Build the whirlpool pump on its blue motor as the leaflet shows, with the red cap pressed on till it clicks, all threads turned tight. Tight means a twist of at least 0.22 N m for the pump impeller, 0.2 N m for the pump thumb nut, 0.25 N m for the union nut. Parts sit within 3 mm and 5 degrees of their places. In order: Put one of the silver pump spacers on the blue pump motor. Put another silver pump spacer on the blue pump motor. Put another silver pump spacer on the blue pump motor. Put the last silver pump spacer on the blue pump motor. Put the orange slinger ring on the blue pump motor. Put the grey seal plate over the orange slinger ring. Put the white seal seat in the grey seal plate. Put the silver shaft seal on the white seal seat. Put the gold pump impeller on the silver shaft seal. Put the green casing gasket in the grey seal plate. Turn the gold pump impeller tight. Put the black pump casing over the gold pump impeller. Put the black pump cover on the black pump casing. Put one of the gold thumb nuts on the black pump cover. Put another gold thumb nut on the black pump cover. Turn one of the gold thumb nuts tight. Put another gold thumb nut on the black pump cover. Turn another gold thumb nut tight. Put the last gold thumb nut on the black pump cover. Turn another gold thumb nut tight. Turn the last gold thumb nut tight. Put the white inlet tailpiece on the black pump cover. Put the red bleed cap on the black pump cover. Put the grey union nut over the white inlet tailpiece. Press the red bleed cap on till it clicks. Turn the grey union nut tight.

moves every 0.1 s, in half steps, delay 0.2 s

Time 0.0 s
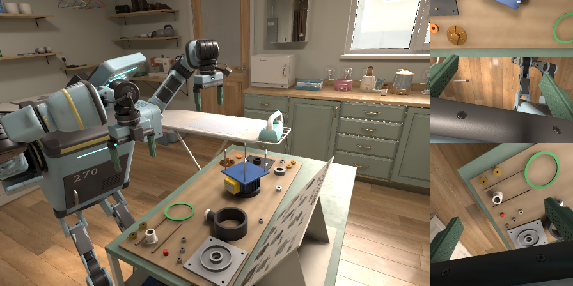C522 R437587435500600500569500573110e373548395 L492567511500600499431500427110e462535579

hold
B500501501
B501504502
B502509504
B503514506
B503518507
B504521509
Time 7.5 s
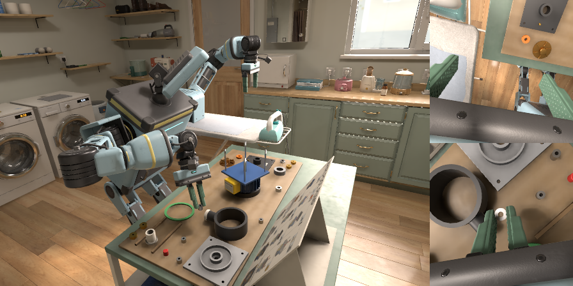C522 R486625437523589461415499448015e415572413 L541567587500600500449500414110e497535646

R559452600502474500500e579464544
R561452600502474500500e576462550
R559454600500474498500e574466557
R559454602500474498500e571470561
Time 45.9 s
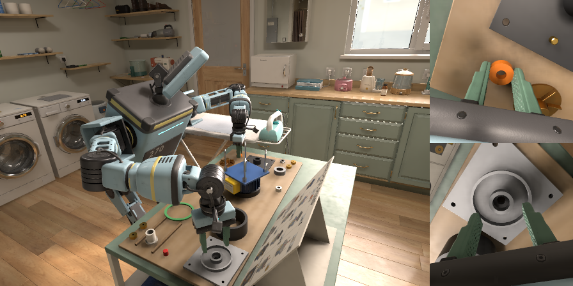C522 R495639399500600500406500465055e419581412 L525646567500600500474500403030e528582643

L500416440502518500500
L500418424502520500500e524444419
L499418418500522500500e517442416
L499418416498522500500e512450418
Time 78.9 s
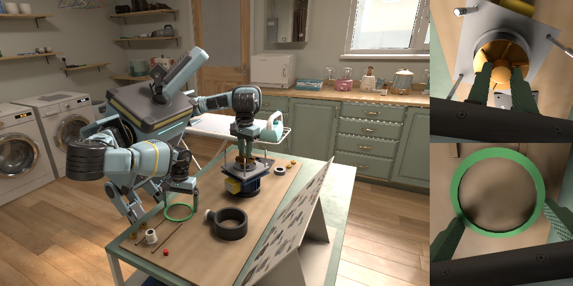C522 R462651460495600496403496526106e412572412 L525612491500600499447501585026e531571566

Re502498502 L500500502502614502500
L500500502502614500500
L500500500502614500500
R500502500 L500500500502612500500
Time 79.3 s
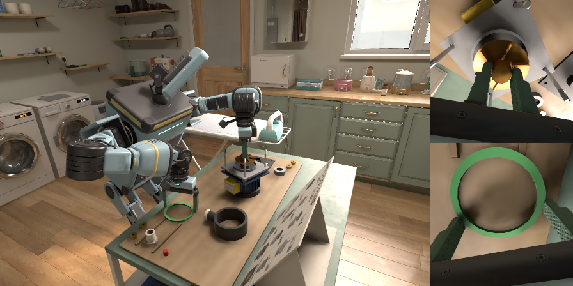C522 R462650460495600496403496526106e412572412 L525612491500600499531501595026e532573566

L500500500502612500500e500508498
L500500500502614500500
L500500500502606500500
L500500500502566500500
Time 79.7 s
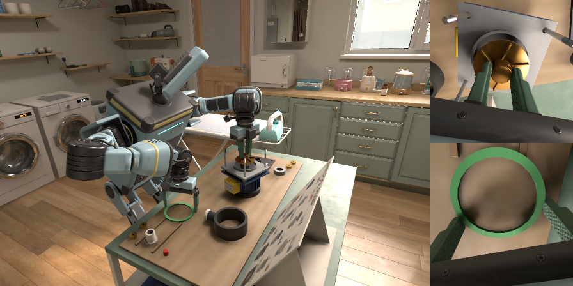C522 R462651460495600496403496526106e412572412 L525612491500600500592501539026e532576565

hold
hold
hold
L500502500500454498540e497470508
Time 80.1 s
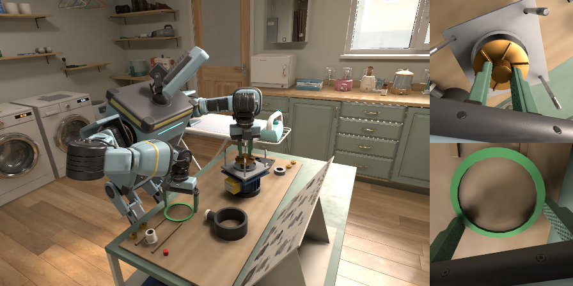C522 R462651460495600496403496526106e412572412 L525612491500600500599500511026e532577565

L500502500500406498540e495460509
L500502500500386498540
L500498500498382498540
L500500500498382498536e498486504
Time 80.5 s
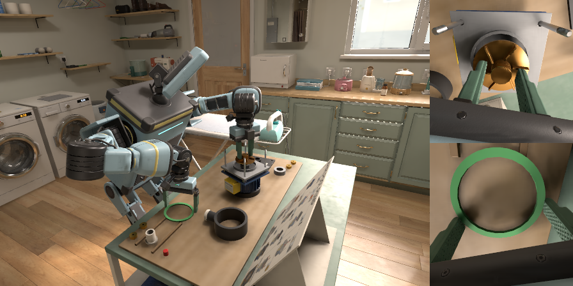C522 R462651460495600495403496526106e412572412 L525612491500600500578500563054e531572566

L500500500500382500500
L500498500500382500500e496484502
L500500500500382500500
L500502500500382498500e496486502
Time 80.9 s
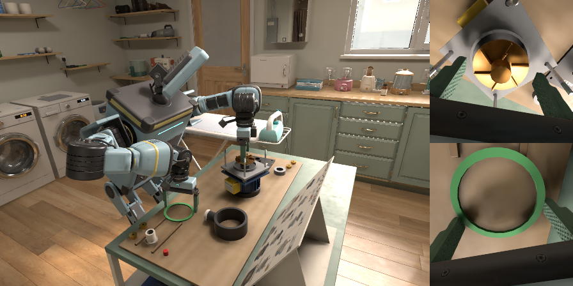C522 R462651460495600496403496526106e412572412 L525612491500600500499500600090e531569567

L500506500500382498500
L500506500500384498500e496488502
L500506500498384500500
L500504500498382500500e494480505
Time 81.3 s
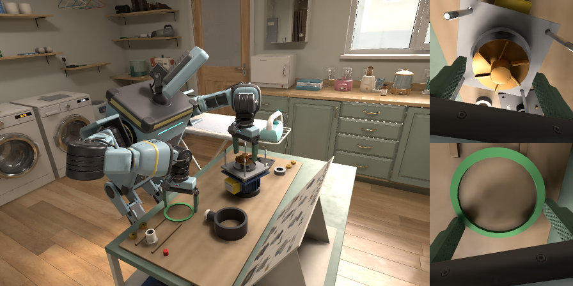C522 R462651460495600495403496526106e412572412 L525613491500600500421500562090e530566567

L502504500500382500500
L500504500500388498500
L500506500500394498500
L500506500498394500500
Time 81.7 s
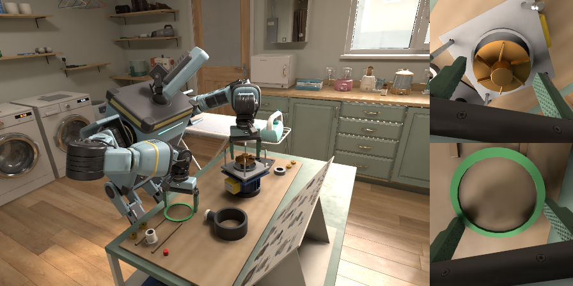C522 R462651460495600496403496526106e412572412 L525614491500600500402500478090e529563567

L500504500498388500500
L500504500500384500500e494486501
L500506500500382498500
L500506500500382498500e490478501
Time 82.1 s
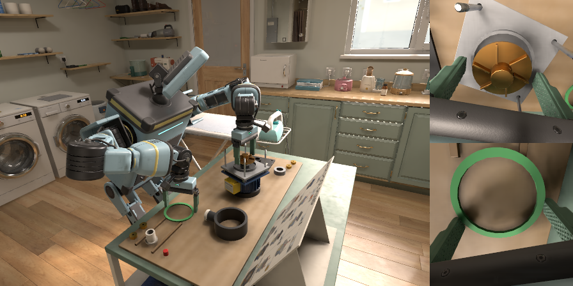C522 R462651460495600496403496526106e412572412 L525615491500600500452500412090e528561568

L500504500498382500500
L500504500498382498500e490478501
L500506500500382498500
L500504500500382500500e486476497
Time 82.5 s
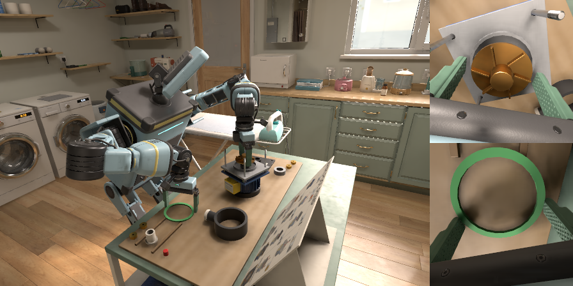C522 R462651460495600496403496526106e412572412 L525616491500600500539500408090e526557567

L502502500498384500479
L502500500498414498500
L500500500
L500500500500524500500
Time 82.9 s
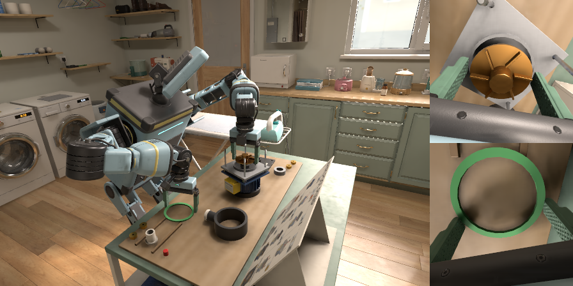C522 R462651460495600495403496526106e412572412 L525617491500600500593500464077e524552567

L500500500500580500500e510516501
L500500500500610500500
L500500500502618502500e512524501
L498500500502618502500
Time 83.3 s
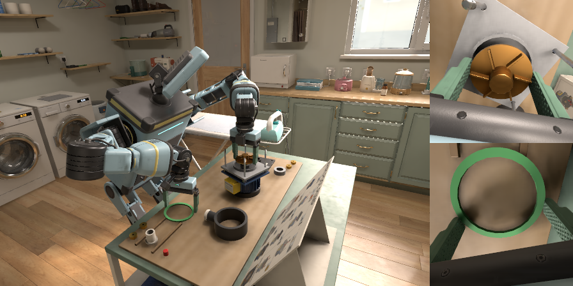C522 R462651460495600496403496526106e412572412 L525617491500600500566500425077e526555568

L498500500502616502500e510520499
L498500500502616502500
L498500502504618502500e508522497
L498500502504618502500
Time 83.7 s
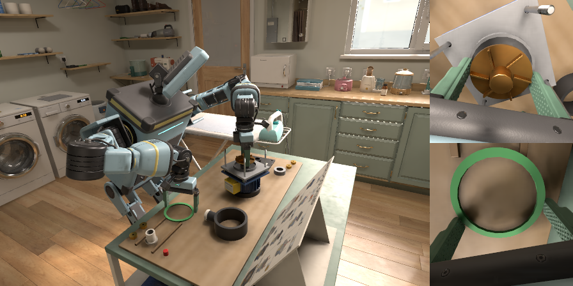C522 R462651460495600496403496526106e412572412 L525617491500600499483499401077e528560568

L498500502504618500500e504514496
L498500502504618500500
L498500502504618500500
L498500502502618500500e504514498
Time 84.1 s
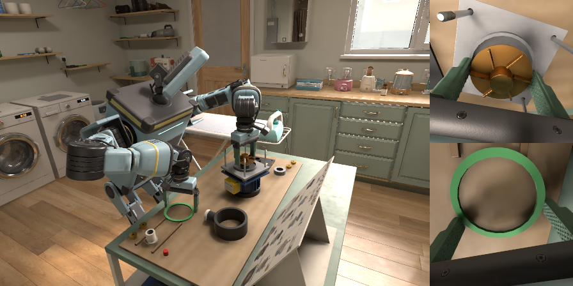C522 R462651460495600496403496526106e412572412 L525617490499600499412499452077e530565568

L500500502502618498500
L500500502502618500500
L500500502502616500500e502510500
L500500502500616500500
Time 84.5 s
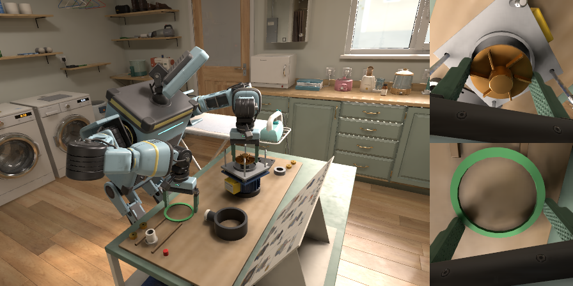C522 R462651460495600495403496526106e412572412 L525617490500600500408500539077e531569567

L500500502502618500500
L500500502502618500500e502510500
L500500502502618502500
L500500502502616502500
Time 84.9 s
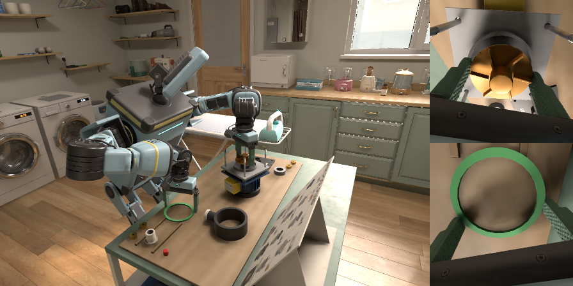C522 R462651460495600495403496526106e412572412 L525617491501600500473501596077e531571567

L502500502502614502500e502510496
L502500500502612500500
L502500500502612500500
L500500500502612500500e499508494
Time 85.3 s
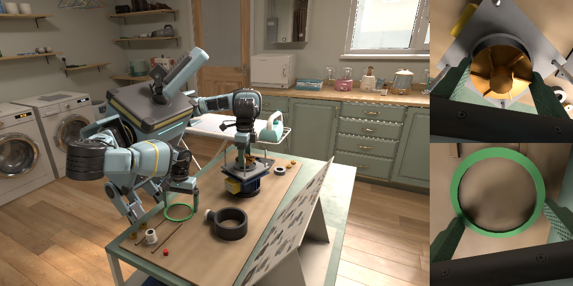C522 R462651460495600496403496526106e412572412 L525617491500600499557501582077e532574567

L500500500502612500500
L500500500500594500500e500502496
L500500500500550498500
hold
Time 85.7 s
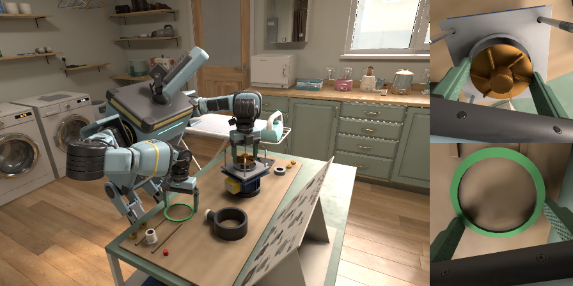C522 R462651460495600496403496526106e412572412 L525617491500600500599500516077e532576566

L500500498500502498500
hold
hold
L500500500500452498513
L500500500500404498500e498490500
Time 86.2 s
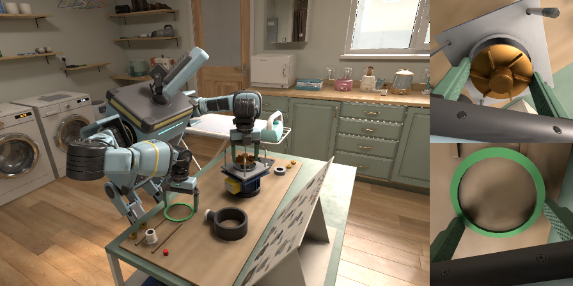C522 R462651460495600496403496526106e412572412 L525617491500600500600500510077e532576566

Re500498500 L500500500500390498500
L500500500500388498500
L500500500500388498500
L500502500500388498500
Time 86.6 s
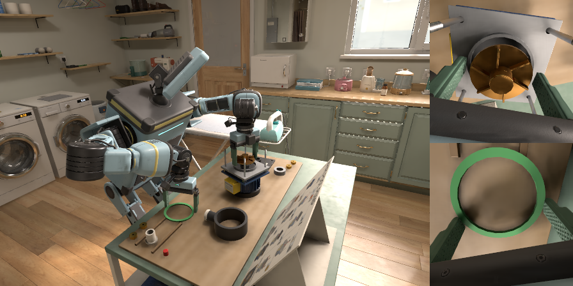C522 R462650460495600495403496526106e412572412 L525617491500600500572500570090e532574567

L500498498498386498500e498488504
L500500500498384498500
L502500502500382500500e496482500
L500500500500382500500
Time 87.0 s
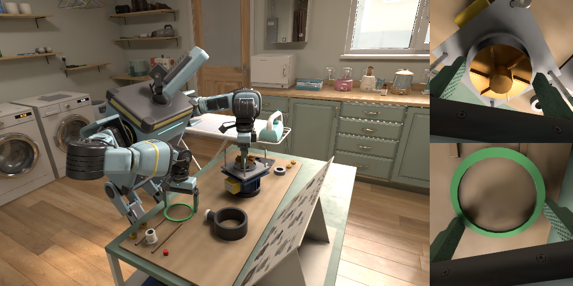C522 R462651460495600496403496526106e412572412 L525617491500600500493500600090e532572567

L500498498500382500500
L500500500500382500500e496486502
L500502502500382498500
L500500500498384498500e496482504
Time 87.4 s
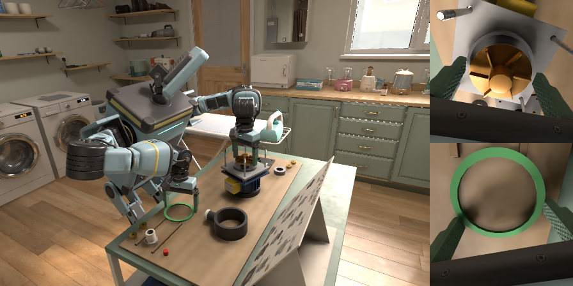C522 R462651460495600496403496526106e412572412 L525617491500600500417500556090e531569567

L500500500498384500500
L500498500500382500500e494484499
L502500500500382498500
L500500500500382498500e492480501
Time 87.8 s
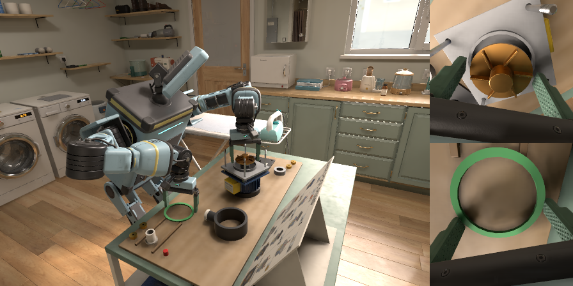C522 R462651460495600496403496526106e412572412 L525617491500600500404500471090e530565567

L500500500498382500500
L500500500498382500500e492478501
L500500500500382498500
L500500500500384498500
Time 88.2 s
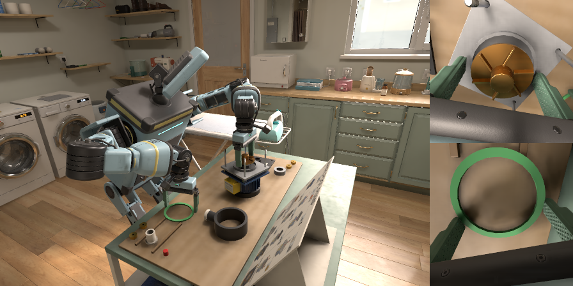C522 R462651460495600496403496526106e412572412 L525617491500600500464500407090e528561568

L500500500498384500500e490478501
L500500500498382500500
L500498500500382498500e486474497
L500500500500384498478
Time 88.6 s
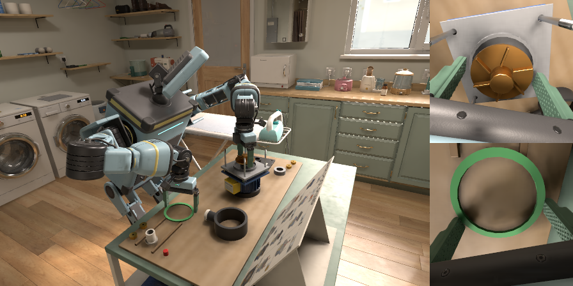C522 R462651460495600495403496526106e412572412 L525617491500600500550500413090e526556567

L500500500498418500500
L500500500
L500500502500530500500e500500500
L500500502502586500500
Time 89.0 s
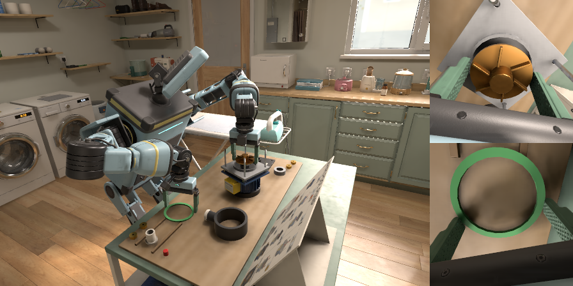C522 R462651460495600496403496526106e412572412 L525617491500600500594500466075e524553567

L500500500502612500500
L500500500502618502500e512524501
L500500502502618502500
L500500502502618502500e510520499
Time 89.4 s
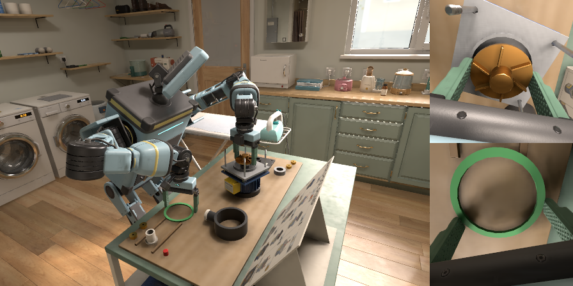C522 R462651460495600496403496526106e412572412 L525617491501600500555499417075e526557568

L500500502502618502500
L500500502504618500500
L500500502504616500500e505520493
L500500502504616500500
